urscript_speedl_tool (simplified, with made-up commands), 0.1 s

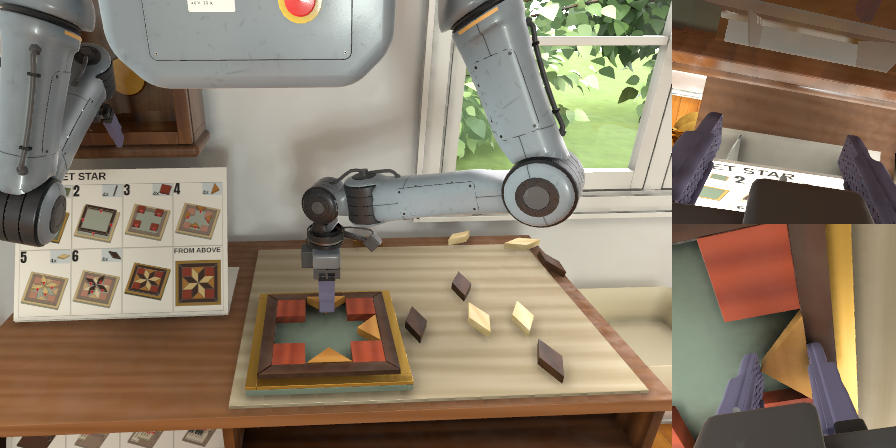R -19 544 817, 0 100 0, -5 0 100, 37. L -496 272 990, -3 83 56, 100 0 5, 94. Base. Camera 595, 0 42 91, 100 0 0

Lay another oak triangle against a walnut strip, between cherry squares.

right: speedl(in_tool([0.000, 0.000, 0.000, 0.00, 0.00, 0.00]), a=5)
right: rq_move(113)
left: speedl(in_tool([0.000, 0.000, 0.000, 0.00, 0.00, 0.00]), a=5)
left: rq_move(0)
set_base([0.000, 0.000, 0.00])
